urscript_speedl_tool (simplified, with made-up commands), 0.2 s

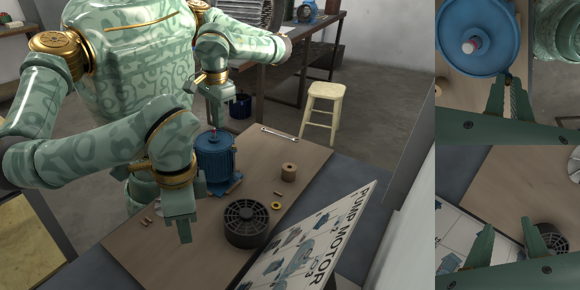R -80 401 316, 0 100 1, -17 -1 99, 39. L -19 385 649, 0 100 1, -54 0 84, 10. Base. Camera 553, -3 58 81, 100 5 0

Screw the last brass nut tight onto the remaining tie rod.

right: speedl(in_tool([0.000, 0.000, 0.000, 0.00, 0.00, 0.00]), a=5)
right: rq_move(165)
left: speedl(in_tool([0.000, 0.000, 0.000, 0.00, 0.00, 0.00]), a=5)
left: rq_move(236)
set_base([0.000, 0.000, 0.00])
